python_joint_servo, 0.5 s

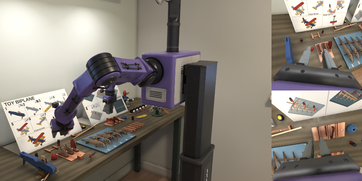R joints 78 27 82 76 55 86 26, 571 -122 99, 5 0 -100, 1 -100 0, 23. L joints 38 107 104 121 116 11 -43, 430 418 157, 64 -30 -71, -42 -91 0, 40. Torso joints 828. Base. Camera -497 1136 628, 55 -81 -22, -83 -56 1
right.servo_j([1.353, 0.472, 1.436, 1.325, 0.956, 1.507, 0.446])
right.gripper.move(0.023)
left.servo_j([0.670, 1.872, 1.813, 2.106, 2.020, 0.184, -0.748])
left.gripper.move(0.040)
torso.move(0.828)
base.move(0.000, 0.000, 0.000)

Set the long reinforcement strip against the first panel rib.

right.servo_j([1.318, 0.410, 1.432, 1.158, 1.011, 1.497, 0.340])
left.servo_j([0.671, 1.870, 1.813, 2.104, 2.021, 0.186, -0.750])
